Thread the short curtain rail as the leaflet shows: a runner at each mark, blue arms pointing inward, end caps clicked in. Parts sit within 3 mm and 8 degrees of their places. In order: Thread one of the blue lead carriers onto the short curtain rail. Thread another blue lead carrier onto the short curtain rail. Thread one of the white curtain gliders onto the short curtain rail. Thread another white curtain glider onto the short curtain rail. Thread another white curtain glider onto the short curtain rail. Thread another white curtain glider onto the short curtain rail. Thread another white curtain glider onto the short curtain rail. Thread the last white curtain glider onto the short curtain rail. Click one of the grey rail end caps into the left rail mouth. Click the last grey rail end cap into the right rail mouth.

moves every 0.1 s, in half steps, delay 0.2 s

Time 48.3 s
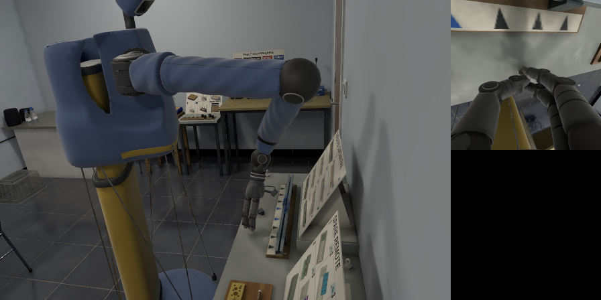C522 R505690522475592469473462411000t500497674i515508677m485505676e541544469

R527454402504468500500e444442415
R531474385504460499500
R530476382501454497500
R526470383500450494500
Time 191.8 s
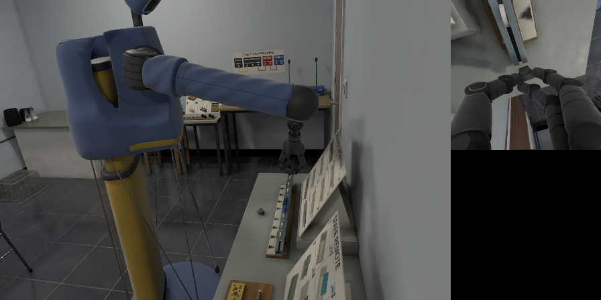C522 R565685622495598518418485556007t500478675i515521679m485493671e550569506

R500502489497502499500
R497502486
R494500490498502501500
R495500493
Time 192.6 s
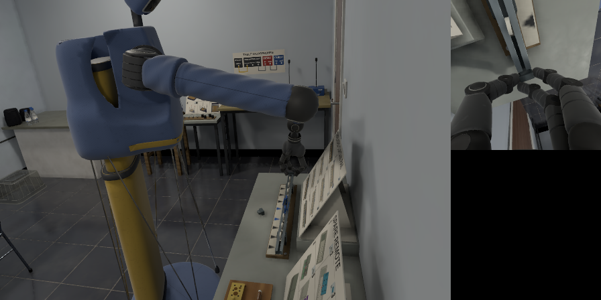C522 R565686619495598517419486557007t500478675i515521679m485493671e550570504

R497498497
R496498495
R495496493
hold
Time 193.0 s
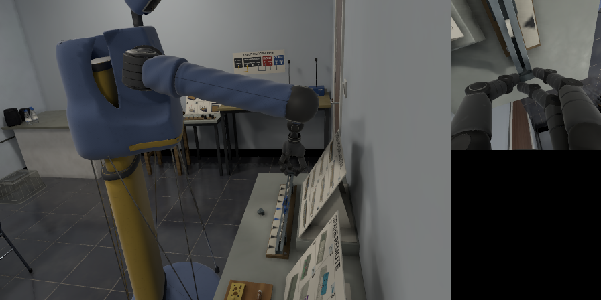C522 R565686618495598517419486557007t500478675i515521679m485493671e549570503

hold
hold
R497498499
R498498494t500520492i500468485
R497498493
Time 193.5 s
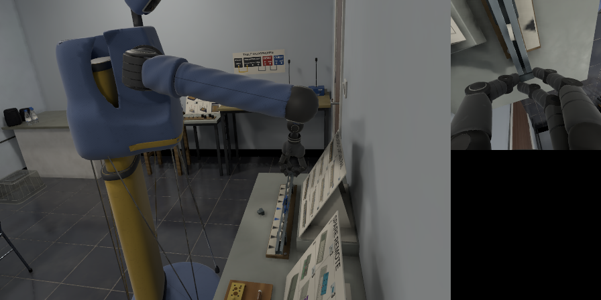C522 R565686617495598517419486557007t500478675i515521679m485493671e549570502

R496496489
R496496484
R496496480
R496496478t500520492i500466484m500496498
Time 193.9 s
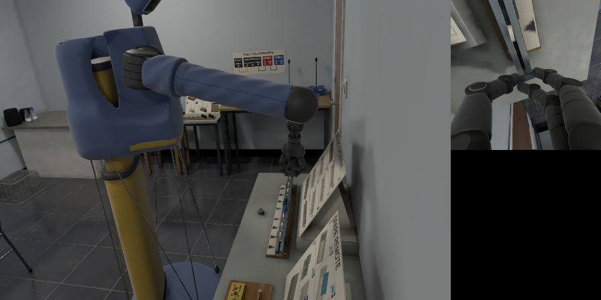C522 R565686617495598518419486557007t500478675i515521679m485494671e549570501

R496494478t500523490i500472489m500494497
hold
R494496479
Rt500522489i500469488m500491496
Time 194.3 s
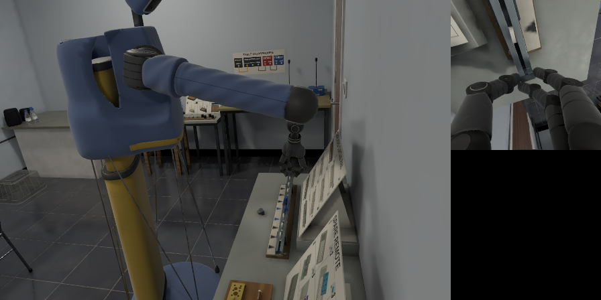C522 R565686616495598518419486557007t500479675i515523680m485495672e548570500

hold
R493496481
R495498487
R496498495
R497498499
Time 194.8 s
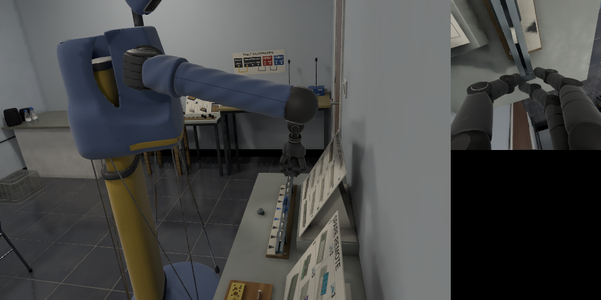C522 R565686616495598519419485557007t500481675i515524680m485496673e548569499

R499498503
R500500504
R500500506
R500498506
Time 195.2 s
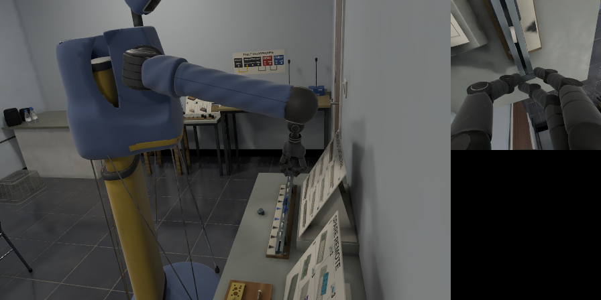C522 R565686616495598518419486557006t500480675i515524680m485495673e548570501

hold
hold
R499498503
R499498498t500518492i500476491m500495497
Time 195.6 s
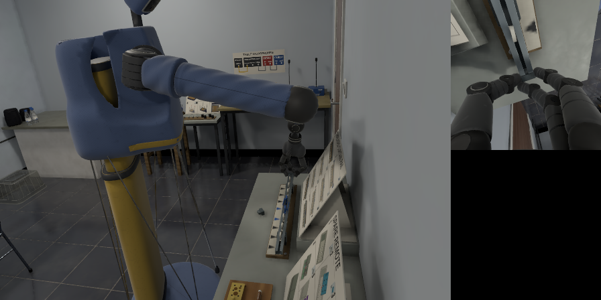C522 R565686617495598517419486557006t500480675i515524680m485494672e549570502

Rt500506498i500491498m500498499
Rt500499500i500501500m500501500
R498498501t500498500i500502500m500502500
Rt500497500i500503500m500503500
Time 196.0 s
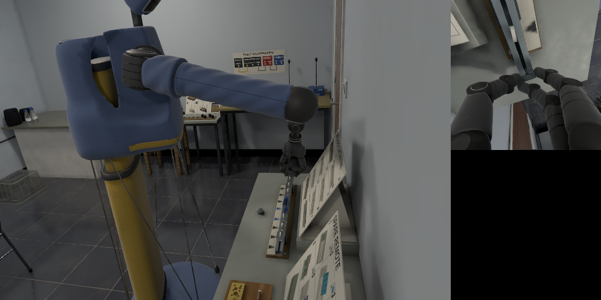C522 R565686617495598517419486557007t500480675i515524681m485494672e549570502

Rt500496500i500503499m500504500
Rt500487501i500508498m500523503
Rt500489501i500506497m500537504
Rt500494501i500503498m500535504
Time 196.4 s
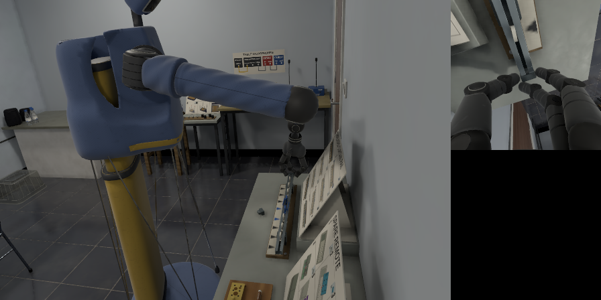C522 R566686617495598517419486557015t500476675i515528680m485497672e549570502

Rt500500501i500499500m500518503
R499496503t500500501i500499500
R499486503t500499500
R498472501
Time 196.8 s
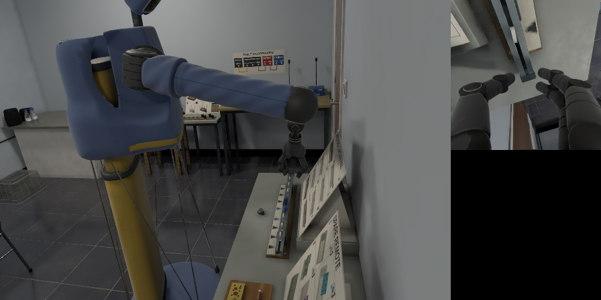C522 R565686616495598517419486557042t500467677i515532678m485532677e549570501

R498460501e505474496
R499456503
R499464503
R496478501
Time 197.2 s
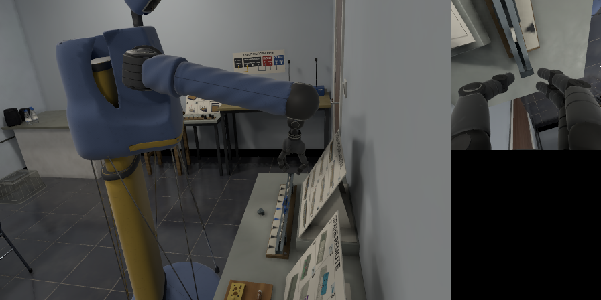C522 R565680616495598517419486557043t500466676i515532678m485532678e549567501

hold
R499494503
hold
hold
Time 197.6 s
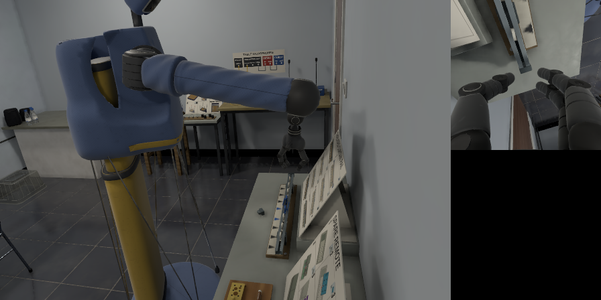C522 R565676616495598517419486557043t500466676i515532678m485532678e550564500

hold
R497480499
R491462493498502501500
R469458465497512503500
R444470434496524506500
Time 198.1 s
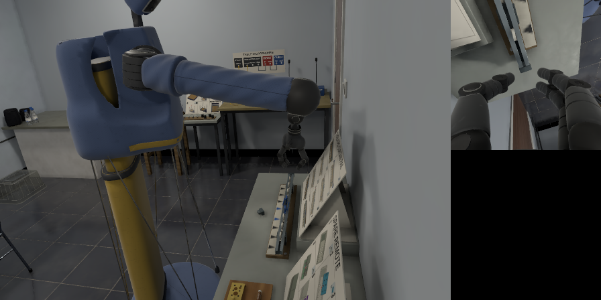C522 R565674616495598517419486557043t500466676i515532678m485532678e550563500

R430494409494536507500
R421516398493546503500e450512406
R419528392492554497500e442516400
R423526390495558491500e434516401
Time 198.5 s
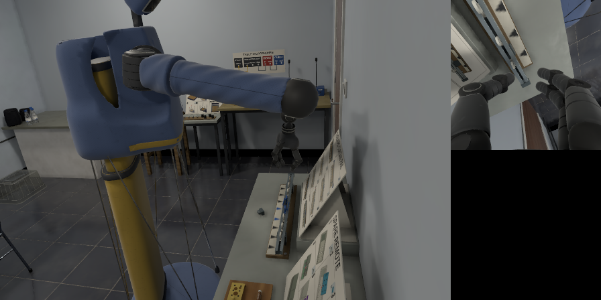C522 R554670601495599515433486573043t500466676i515532678m485532678e545561488

R421526391496560491500e425518396
R422524393498560490500
R423524395499556492500
R425526400502550495500
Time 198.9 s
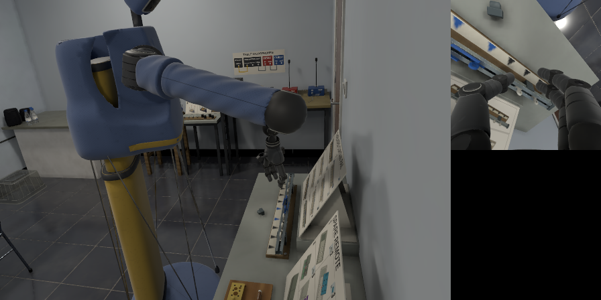C522 R538676577507599512468491594043t500466676i515532678m485532678e532564467

R435528416503540497500
R447528435503530497500
R467524464502518499500
R483522483500508500500e471504475
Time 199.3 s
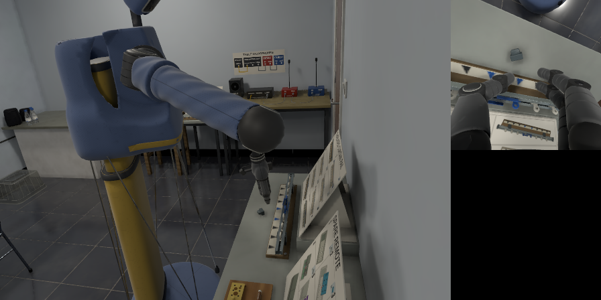C522 R525682558515598510501490599043t500466676i515532678m485532678e513568447

R496512495500502500500
R498502501
hold
hold
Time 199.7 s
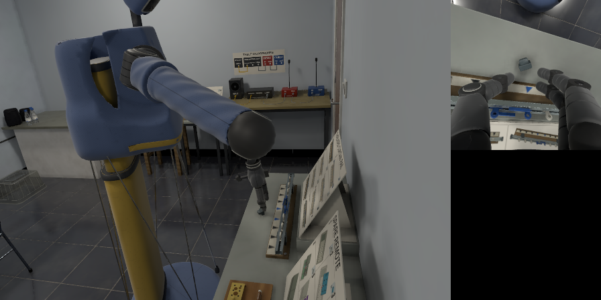C522 R522686554516598510507489599043t500466676i515532678m485532678e507570442

R496506501500498500500
R496514501500494500500
R496524501500492500500
R497530503500494500500
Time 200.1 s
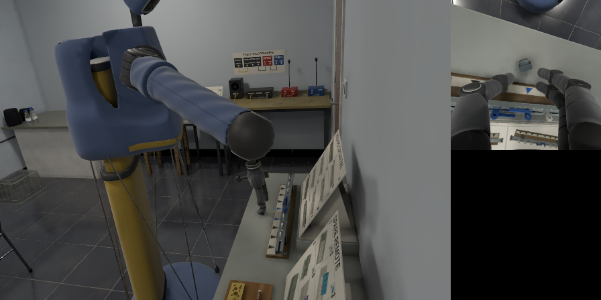C522 R521687554515598510506489599043t500466676i515532678m485532678e506570442

R496532501500496500500
R496526501
R498518501
R497510503
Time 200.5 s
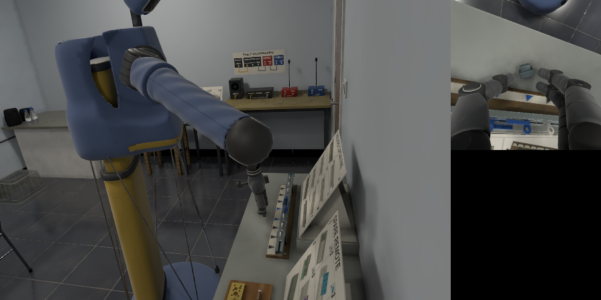C522 R521694554514598510502489599043t500466676i515532678m485532678e505573442

hold
Rt500503501i500496500m500496500
Ri500495500
R497504503502500499500t500504501i500495500m500495500
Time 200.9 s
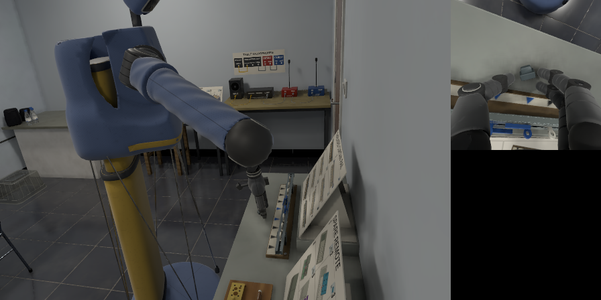C522 R521695554515598510502490599043t500466676i515532678m485532678e505575442

Rt500504500i500495500m500496500
Rt500505500i500495500m500496500
R498506505t500505500i500495500m500496500
Rt500505500i500495500m500496500
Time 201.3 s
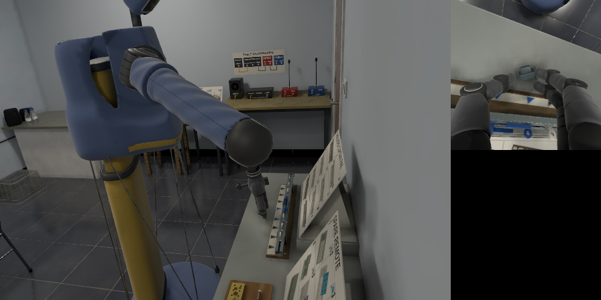C522 R521695553515598509502491600035t500468677i515526678m485526678e505575443

Rt500505500i500495500m500496500
Rt500505500i500495500m500496500
Rt500505500i500495500m500496500
Rt500500501i500500499m500496500
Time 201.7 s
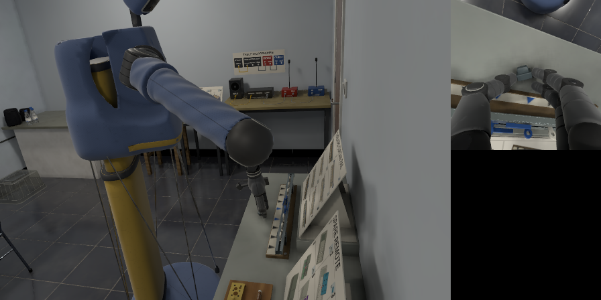C522 R521695553515598509502491600027t500471677i515520678m485522678e506575443

Rt500499500i500501500m500496500
Rm500496501
Rm500496500
Rm500495500
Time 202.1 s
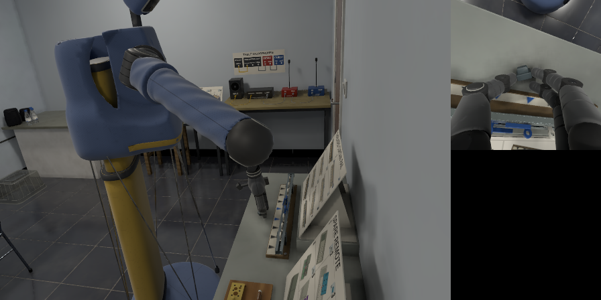C522 R521695553515598509502491600026t500470677i515520678m485517678e506575443

Rm500494500
Rm500495500
Rm500495500
Rt500505499i500495498m500496498
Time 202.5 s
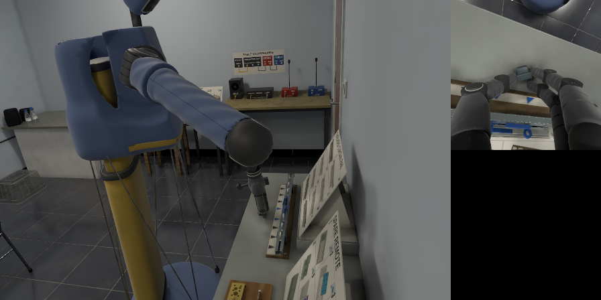C522 R521695553515598509502490600023t500470676i515520678m485512678e506575443

Rt500516495i500486495m500489495
Rt500526491i500479492m500483491
Rt500526490i500478491m500484492
Ri500476491
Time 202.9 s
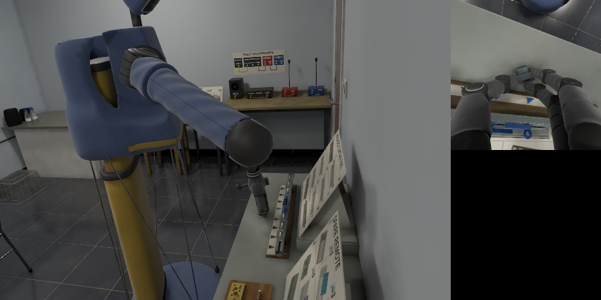C522 R521696553515598509502490600014t500474675i515518678m485503675e505575443

Rt500522491i500474489
Ri500472488
Rm500499500
hold
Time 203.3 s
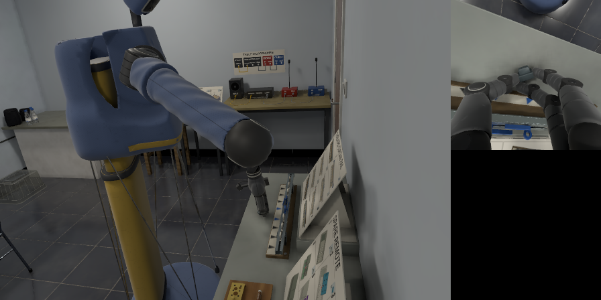C522 R521696554515598510502489599006t500477675i515520678m485491669e505575442

R497498503
R497484503
R497466503e502478493
R498442501t500516494i500475490m500502501e503464492
R498432501t500513496i500477492m500504502
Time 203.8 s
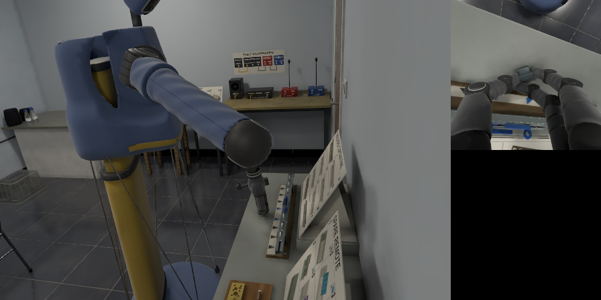C522 R521695554515598510502489599006t500477675i515520678m485492670e505574442

R497444503t500515495i500476491m500502501
R499464503t500517494i500475490m500499500
R501482502t500520492i500473489m500496498
Rt500515494i500477491m500500501
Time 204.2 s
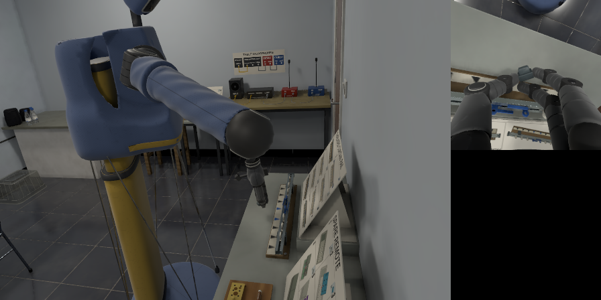C522 R521683554515598511502489599008t500476675i515520679m485494671e506568441

Rt500509497i500480493m500505503
hold
Rt500508497i500482493m500505502 B500501499
Rt500507497i500484494m500504501 B501506491
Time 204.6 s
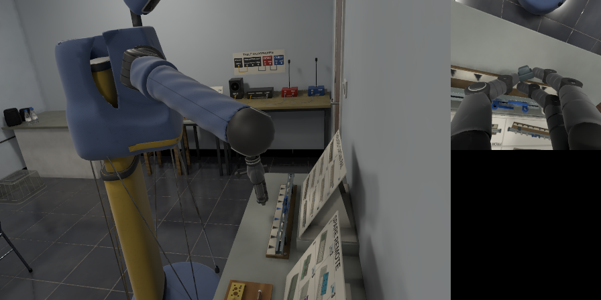C522 R521681554515598511502489599008t500477675i515520679m485494672e506567441

R497496503 B503515476
B506525458
B508534444
B509539435
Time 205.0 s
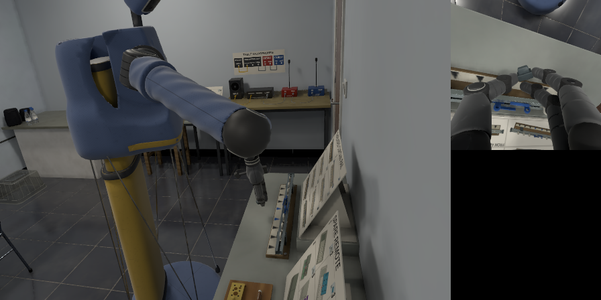C522 R520681552515598510505489599012t500475676i515519678m485499674e502567441

B509541432
B509540434
B508535442
B506528454
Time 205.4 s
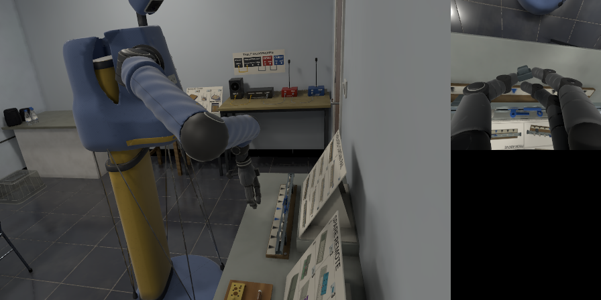C522 R511681548517598507522489597012t500474676i515519678m485500674e474567440

B503518471
hold
hold
hold
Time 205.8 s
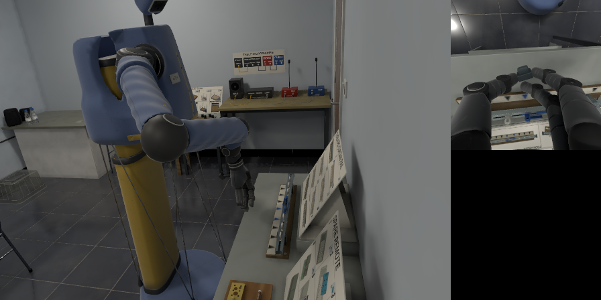C522 R505681545518598505535489593012t500474676i515519678m485500674e452567443

hold
hold
hold
hold
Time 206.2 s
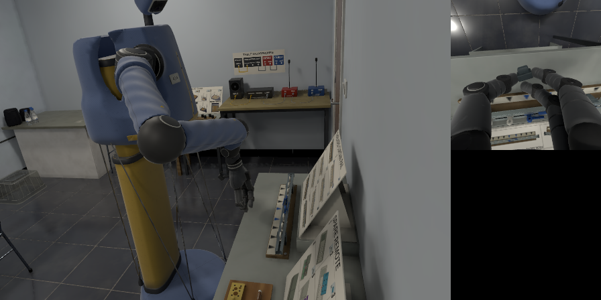C522 R504681544518598505536489593012t500474676i515519678m485500674e452567443

hold
R499480498500502500500
R501464492500508500500
R504462462501528504500
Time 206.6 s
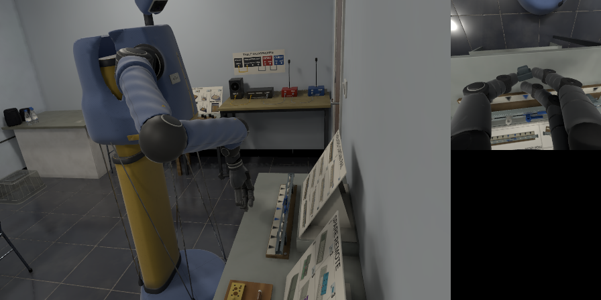C522 R504681545518598505536489593012t500474676i515519678m485500674e452567443

R506476425501550510500
R512500399501568510500t500510498i500483494m500499500
R517518389501574507500t500513496i500481493m500496499e442476482
R525514385497576503500t500516495i500479492m500495498
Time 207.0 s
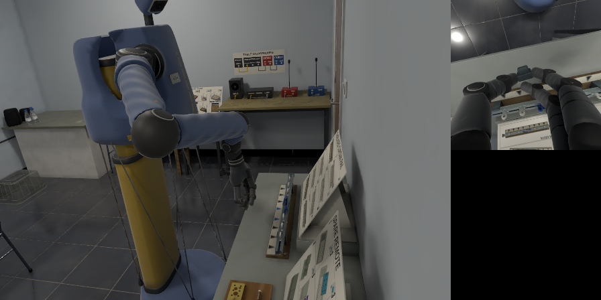C522 R505675536515599502553490584012t500474676i515519678m485500674e447562441

R531498383496576498500t500519493i500477491m500494497
R535486385495578494500t500521492i500475489m500494496
R535480385495578491500t500523490i500472487m500494496
R533482386495576491500t500522491m500496498
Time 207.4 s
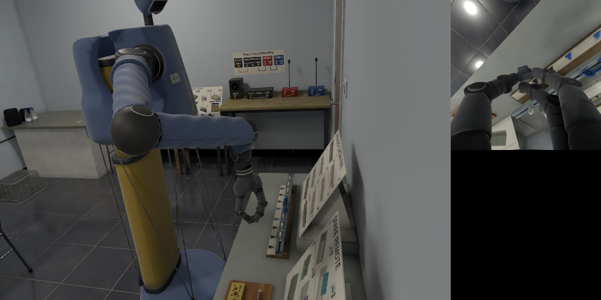C522 R510678511512599495590492544009t500476676i515519679m485495672e437557437

R532490385495574494500t500523491i500470487m500496499e479486494
R529506390496574495500e493492498
R527518397495572497500e504498499
R517530416496560498500
